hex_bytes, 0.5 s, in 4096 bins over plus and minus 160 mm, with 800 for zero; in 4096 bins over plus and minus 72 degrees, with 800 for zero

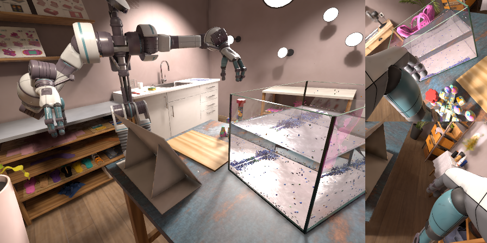R -526 218 644, 0 100 0, 47 0 -88, 119, tips 21 -14 152, 30 130 154, 6 130 155. L 268 106 967, 1 100 -1, -53 1 85, 90, tips 22 -3 153, 30 -113 155, 6 -113 154. Camera 470, -2 34 94, 100 7 0

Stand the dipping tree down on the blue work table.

7FF7FF8008008008000008008008008008008008008008008057FB7EF8008008003E6800800800800800800800800800
